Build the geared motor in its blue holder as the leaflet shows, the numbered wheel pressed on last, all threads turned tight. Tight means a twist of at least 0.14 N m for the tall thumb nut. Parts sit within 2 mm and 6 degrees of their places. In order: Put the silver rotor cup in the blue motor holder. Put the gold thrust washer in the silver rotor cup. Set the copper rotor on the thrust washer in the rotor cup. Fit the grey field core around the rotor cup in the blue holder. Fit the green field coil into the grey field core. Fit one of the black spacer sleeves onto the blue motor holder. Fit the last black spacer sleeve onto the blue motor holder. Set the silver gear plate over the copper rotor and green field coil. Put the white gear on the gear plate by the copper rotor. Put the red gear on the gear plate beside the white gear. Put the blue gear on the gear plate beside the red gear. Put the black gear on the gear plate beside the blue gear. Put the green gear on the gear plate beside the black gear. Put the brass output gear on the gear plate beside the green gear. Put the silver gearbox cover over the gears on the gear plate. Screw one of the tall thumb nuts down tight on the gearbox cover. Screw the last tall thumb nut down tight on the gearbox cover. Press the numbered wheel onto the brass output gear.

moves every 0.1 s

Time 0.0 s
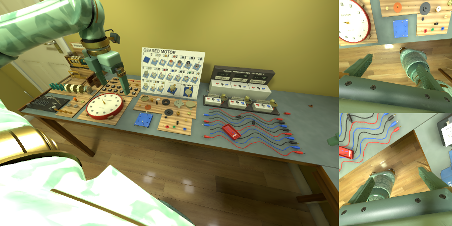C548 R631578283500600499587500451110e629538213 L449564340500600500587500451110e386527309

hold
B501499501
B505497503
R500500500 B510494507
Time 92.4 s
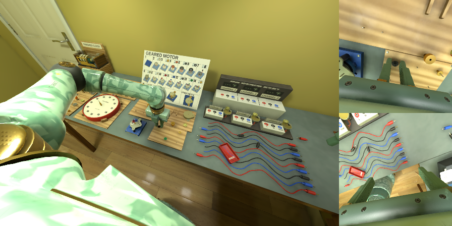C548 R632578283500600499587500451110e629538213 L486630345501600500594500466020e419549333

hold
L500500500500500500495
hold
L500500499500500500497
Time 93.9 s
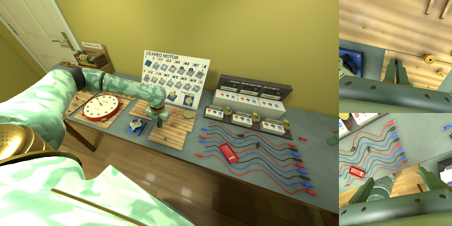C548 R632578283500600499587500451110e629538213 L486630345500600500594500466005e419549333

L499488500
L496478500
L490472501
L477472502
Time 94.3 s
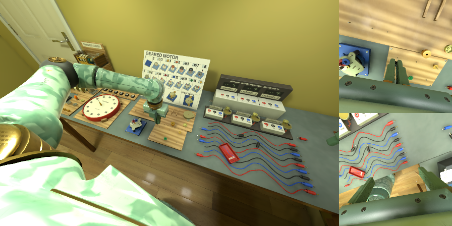C548 R632578283500600499587500451110e629538213 L483621345501600500594499466005e416545332

L464478504
L455487505
L453495505500500501500
L456500504
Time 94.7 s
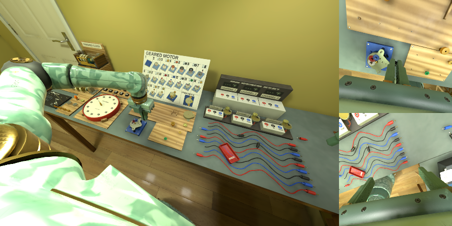C548 R632578283500600499587500451110e629538213 L465617347500600500594500466005e401542324

L463502504
L476504503
L488506502
L496505500
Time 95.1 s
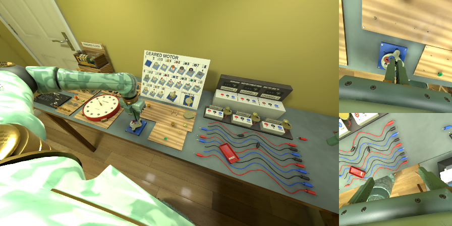C548 R632578283500600499587500451110e629538213 L456619348500600500594500466005e394542318

hold
hold
hold
L500500500
L501500500
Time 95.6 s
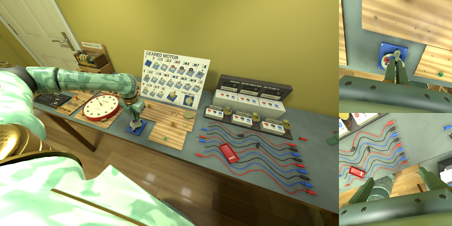C548 R632578283500600499587500451110e629538213 L456619348500600500594500466005e394542318

L501501500
L500503500
L500504500
L500503499
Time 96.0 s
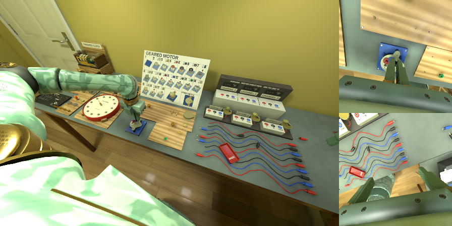C548 R632578283500600499587500451110e629538213 L457620348500600500594500466005e394543318

L500503499
L499504499
L499503500
L500501500
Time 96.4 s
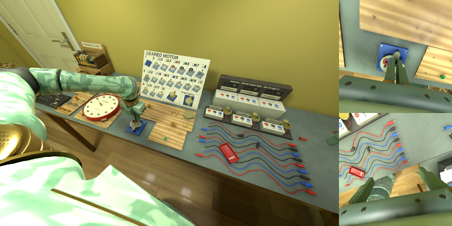C548 R632578283500600499587500451110e629538213 L456622348500600500594500466005e395543319

hold
hold
hold
L500500499500500499510
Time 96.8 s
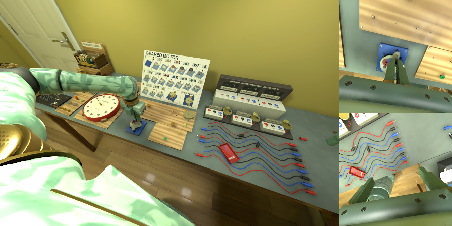C548 R632578283500600499587500451110e629538213 L457622348500600500594500466005e395543319

L500500499500500499506
L499500499500500500500
hold
L501497499500499500519
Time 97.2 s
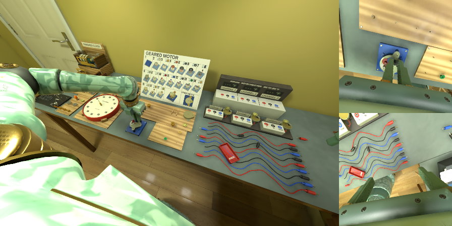C548 R632578283500600499587500451110e629538213 L456622348500600500594500467011e394543318

L503493498500498500500
L512491493500494500500
L525494485500487500500
L536498478500481500500e522497518
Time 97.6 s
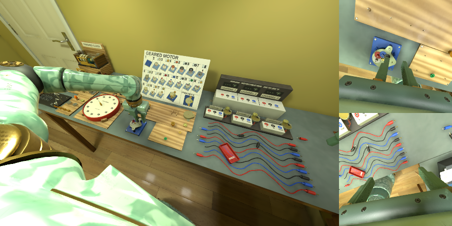C548 R632578283500600499587499451110e629538213 L464619344500600500598500479030e397543320

L543499474500477500500e530498522
L546501472500476500500
L547504471500475500500
L544508472500480500500
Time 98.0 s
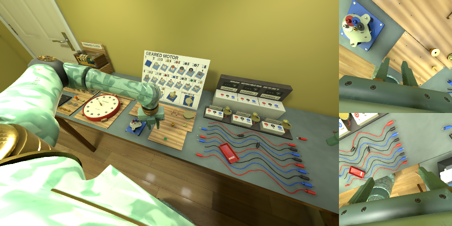C548 R632578283500600499587499451110e629538213 L483620333500600501599500513030e411543330

L540511475
L531512480500497499500
L520510487
L510506493
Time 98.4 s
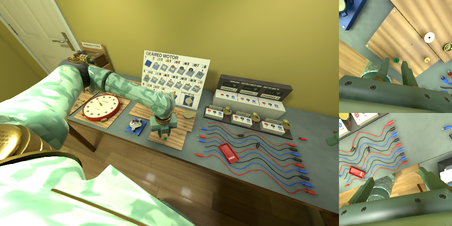C548 R632578283500600499587500451110e629538213 L494625326500600500598500518030e426546335

L504502497
hold
hold
hold
L500505500
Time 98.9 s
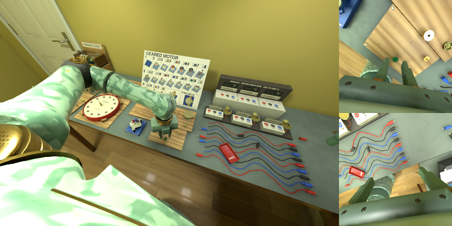C548 R632578283500600499587500451110e629538213 L495625325501600500598499518030e427547336

L500511500
L499514500
L499512500
L500508500
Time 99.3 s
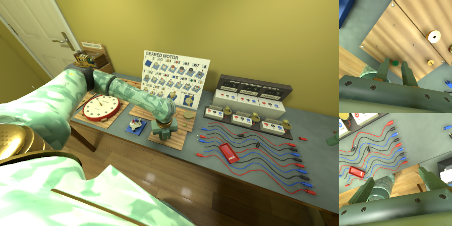C548 R632578283500600499587500451110e629538213 L495631325500600500598500518030e427550335

L500503500
hold
hold
L500500499500500500495
